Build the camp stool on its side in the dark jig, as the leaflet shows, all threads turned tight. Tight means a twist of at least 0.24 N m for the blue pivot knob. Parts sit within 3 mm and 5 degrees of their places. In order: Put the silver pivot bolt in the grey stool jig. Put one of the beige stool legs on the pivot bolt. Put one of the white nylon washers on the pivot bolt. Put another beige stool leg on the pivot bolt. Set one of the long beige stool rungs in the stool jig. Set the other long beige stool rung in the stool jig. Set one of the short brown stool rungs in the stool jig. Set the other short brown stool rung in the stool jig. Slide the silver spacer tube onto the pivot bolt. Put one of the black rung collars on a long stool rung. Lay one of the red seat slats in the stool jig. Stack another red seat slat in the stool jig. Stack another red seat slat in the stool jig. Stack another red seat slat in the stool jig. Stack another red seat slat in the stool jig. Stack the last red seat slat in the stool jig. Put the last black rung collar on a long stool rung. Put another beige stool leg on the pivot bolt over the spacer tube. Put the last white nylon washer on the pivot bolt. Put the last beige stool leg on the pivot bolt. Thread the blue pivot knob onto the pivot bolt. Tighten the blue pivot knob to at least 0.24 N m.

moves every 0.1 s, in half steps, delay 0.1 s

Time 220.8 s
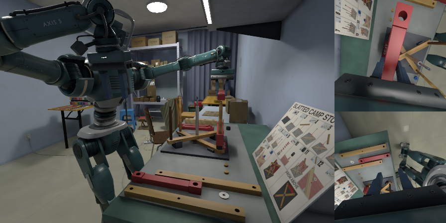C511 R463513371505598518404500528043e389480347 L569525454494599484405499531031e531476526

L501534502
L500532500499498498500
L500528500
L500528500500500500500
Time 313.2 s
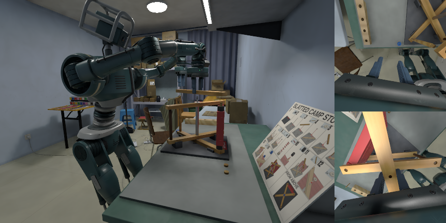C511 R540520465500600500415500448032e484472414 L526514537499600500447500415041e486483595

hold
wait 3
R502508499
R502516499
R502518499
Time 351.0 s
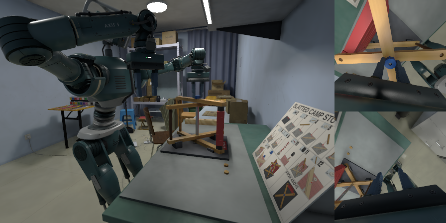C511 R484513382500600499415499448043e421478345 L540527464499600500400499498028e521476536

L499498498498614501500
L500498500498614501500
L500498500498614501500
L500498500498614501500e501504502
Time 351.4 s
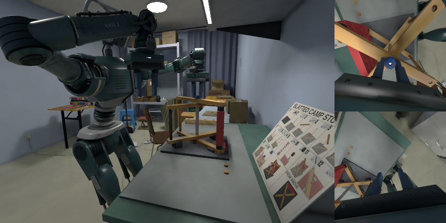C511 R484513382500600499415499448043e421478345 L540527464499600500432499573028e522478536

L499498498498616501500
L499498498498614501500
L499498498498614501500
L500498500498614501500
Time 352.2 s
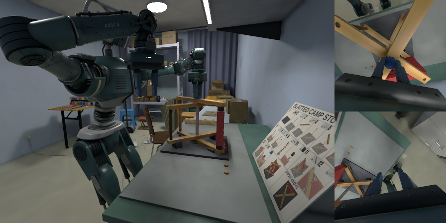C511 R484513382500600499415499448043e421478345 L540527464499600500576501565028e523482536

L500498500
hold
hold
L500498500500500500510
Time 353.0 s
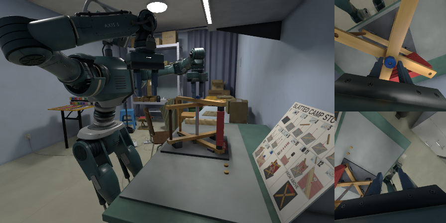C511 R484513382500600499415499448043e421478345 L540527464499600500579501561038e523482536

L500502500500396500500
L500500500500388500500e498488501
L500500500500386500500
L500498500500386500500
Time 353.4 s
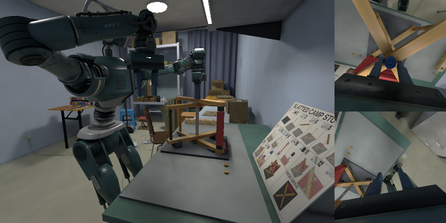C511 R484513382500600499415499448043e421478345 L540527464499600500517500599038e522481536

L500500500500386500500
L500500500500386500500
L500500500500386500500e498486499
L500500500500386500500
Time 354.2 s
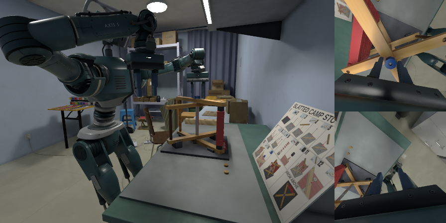C511 R484513382500600499415499448043e421478345 L540527464499600499400500508038e522477537

L500500500501386502500e496482499
L500500500500386500500
L500500500500386500500
L500500500500386500500
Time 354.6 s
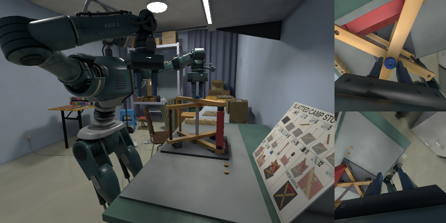C511 R484513382500600499415499448043e421478345 L540527464499600499427499431038e521474537

L500500500500386500500
L498500501501386502500
L500500500501384502500
L502500499500386500500e494480495
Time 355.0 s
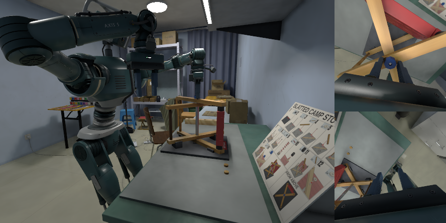C511 R484513382500600499415499448043e421478345 L540527464499600499502499400038e520472537

L500500500500386500500
L498500501501386502500
L500498500501390502500
L500500500502404499500
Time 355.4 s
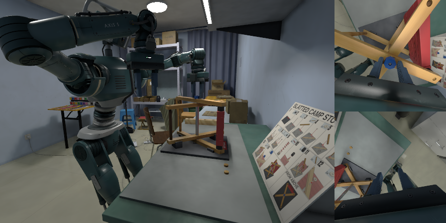C511 R484513382500600499415499448043e421478345 L540527464499600499575500434038e519468536

L500500500502426499500
L500500500500458500500
L500500500498484501500
hold
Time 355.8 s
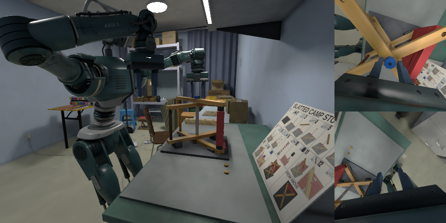C511 R484513382500600499415499448043e421478345 L540527464499600500596501473038e518466536

L500500500500500500461
hold
hold
L500500500
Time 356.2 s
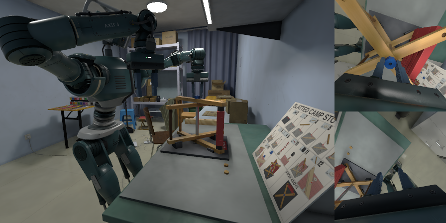C511 R484513382500600499415499448043e421478345 L540527464499600499596501474029e518466536

L500500500500504500500
L500500500500528500500
L500500500500556500500
L500500500500584500500
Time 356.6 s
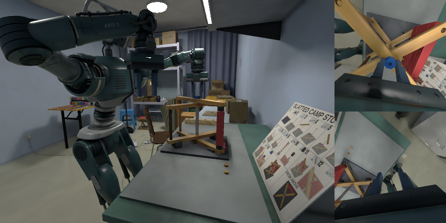C511 R484513382500600499415499448043e421478345 L540527464499600499592500461028e518466536

L500500500500604500500
L500500500500612500500e502510501
L500500500500616500500
L500500500499614498500
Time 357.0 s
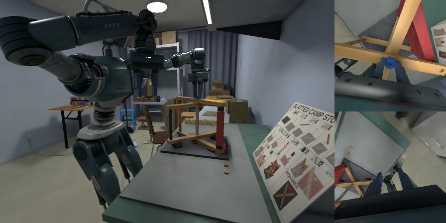C511 R484513382500600499415499448043e421478345 L540527464499600500541500409028e519469536

L500500500499614498500
L502500499499614498500
L502500499499614498500
L502500499499614498500
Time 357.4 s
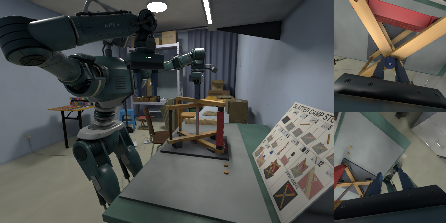C511 R484513382500600499415499448043e422478345 L540527464499600500460499408028e520473536

L500498500499614498500e502508501
L502498499498616499500
L502498499498616499500
L500498500498614499500
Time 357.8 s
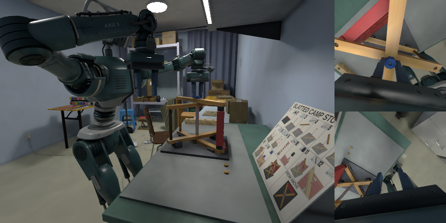C511 R484513382500600499415499448043e422478345 L540527464498600500405499468028e521475536

L499498498498614499500e501508504
L499498498498614499500
L499498498498616499500
L499498498498614501500
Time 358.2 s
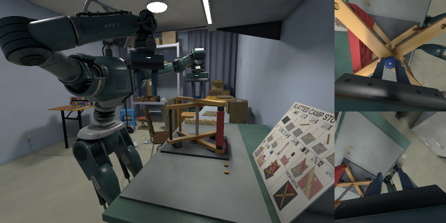C511 R484513382500600499415499448043e421478345 L540527464499600500413499549028e522477536

L500498500498614501500e501508504
L500498500498616501500
L500498500498614501500
L499498498498614501500
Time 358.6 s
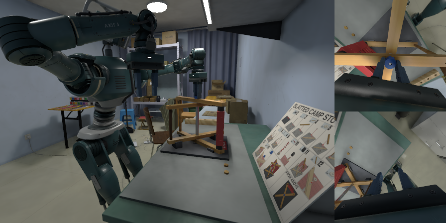C511 R484513382500600499415499448043e421478345 L540527464499600500477500597028e522479536

L499498498498614501500
L499498498498614501500e500502500
L500498500498612501500
L500498500498598501500
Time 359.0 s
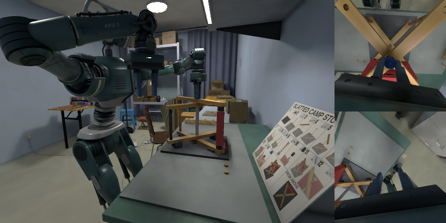C511 R484513382500600499415499448043e421478345 L540527464499600500556500583028e523481536

L498498501500576500500
L498498499500542500500
hold
L500498500
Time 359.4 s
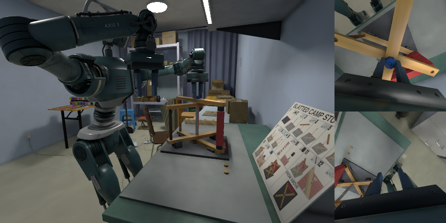C511 R484513382500600499415499448043e422478345 L540527464500600500587500550028e523482536

hold
L500498500500500500510
hold
L500500500500496500500
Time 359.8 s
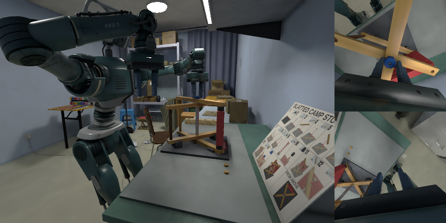C511 R484513382500600499415499448043e422478345 L540527464500600500587500549037e523482536

L500502500501472502500
L500502500501444502500
L500502500500416500500
L500500500500398500500
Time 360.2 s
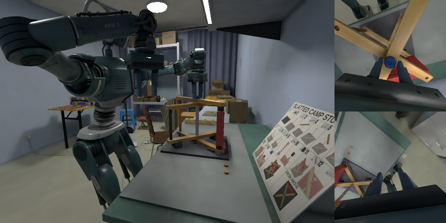C511 R484513382500600499415499448043e422478345 L540527464499600500570501572038e523482536

L501500502500388500500e497488505
L500500500500386500500
L500500500500384500500
L500500500500386500500
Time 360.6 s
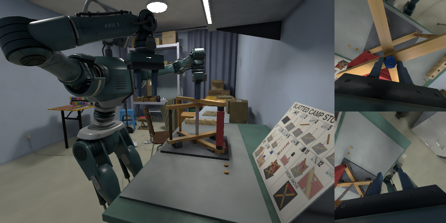C511 R484513382500600499415499448043e422478345 L540527464499600500496500600038e522480536

L500500500500386500500
L500500500500386500500
L500500500500386500500e497486503
L500500500500386500500
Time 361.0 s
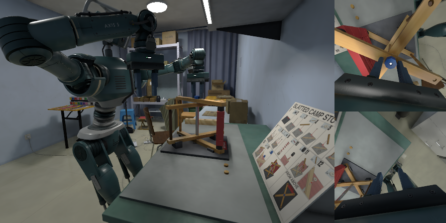C511 R484513382500600499415499448043e422478345 L540527464499600500423500564038e522479536

L498500501500386500500
L500500500500384500500
L500498500500386500500
L500500500500388500500e496484501
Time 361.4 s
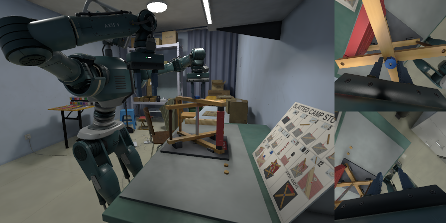C511 R484513382500600499415499448043e421478345 L540527464499600500401499486038e521476537

L500500500500386500500
L500500500500386500500
L500500500500386500500
L500500500500386500500
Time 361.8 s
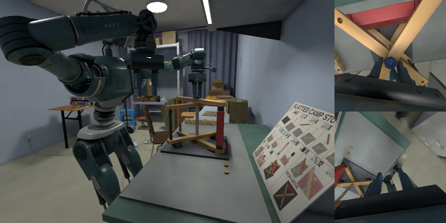C511 R484513382500600499415499448043e421478345 L540527464499600500443499418038e521474537

L499500498500386500500
L499500498500384500500e494482500
L500500500500386500500
L500498500500386500500
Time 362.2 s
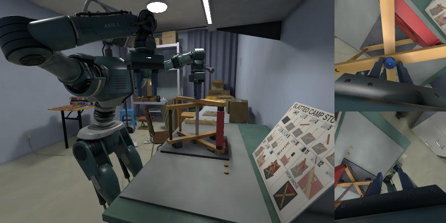C511 R484513382500600499415499448043e421478345 L540527464500600500522500403038e520471536

L498500501501384502500
L500500500500388500500
L500500500500404500500
L501500502500426500500
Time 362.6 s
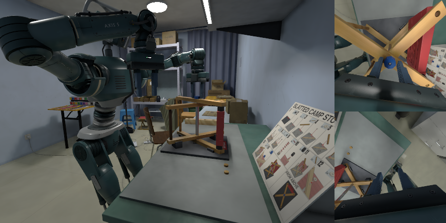C511 R484513382500600499415499448043e421478345 L540527464499600500586500449038e519468536

L500500500500458500500
L500500500
hold
L500500500500500500461
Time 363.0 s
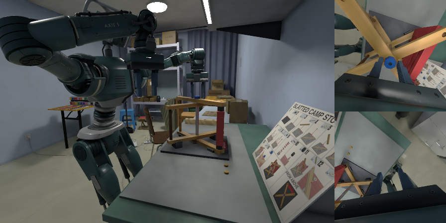C511 R484513382500600499415499448043e421478345 L540527464499600500596501473038e519467536

hold
hold
hold
L500500500500504500500
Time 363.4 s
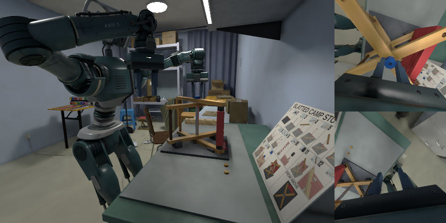C511 R484513382500600499415499448043e421478345 L540527464499600500596501474029e519467536

L500500500500528500500
L500500500500556500500e501504502
L500500500500584500500
L500500500500604500500
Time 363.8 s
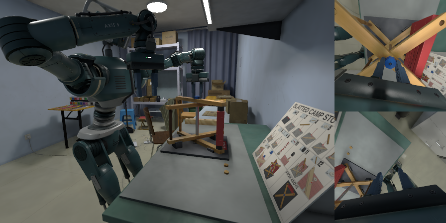C511 R484513382500600499415499448043e421478345 L540527464499600500585500448028e519467536

L502500499500612500500
L502500499500614500500
L500500500500614500500
L500500500498616501500e503508503
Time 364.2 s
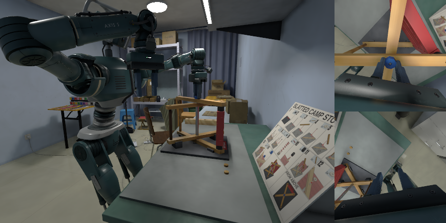C511 R484513382500600499415499448043e422478345 L540527464499600500521500402028e520471536

L500500500498614501500
L500500500499614498500
L500500500499616498500
L500500500498614501500
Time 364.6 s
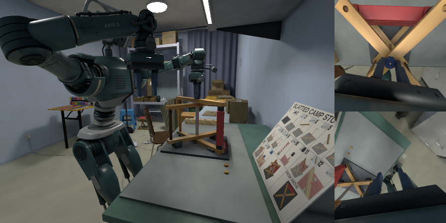C511 R484513382500600499415499448043e421478345 L540527464499600500441499419028e521473536

L502500499498614501500
L500500500498614499500
L500500500498614499500
L499500498498614499500e501504502
